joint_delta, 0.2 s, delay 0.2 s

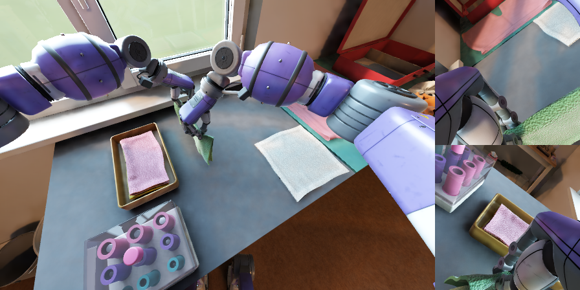R joints 107 19 -78 84 105 -74 -57, 473 59 137, 0 0 -100, -45 89 0, 0, tips 14 35 125, 25 46 124, 6 50 126, -10 43 55. L joints 112 40 -85 78 100 -54 -31, 613 112 134, 0 0 -100, -45 89 0, 0, tips 17 -30 123, 25 -45 124, 6 -44 123, -10 -43 56. Torso joints 346. Base. Head 0 55. Camera 181 0 494, 57 0 -82, 0 -100 0

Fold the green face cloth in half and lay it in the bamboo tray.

R492440481510463539563500t504533485i494488495m499486492r500500500 L471592517565511498464500t501474490i494510495m498509494r500500500 B500500500 E499500
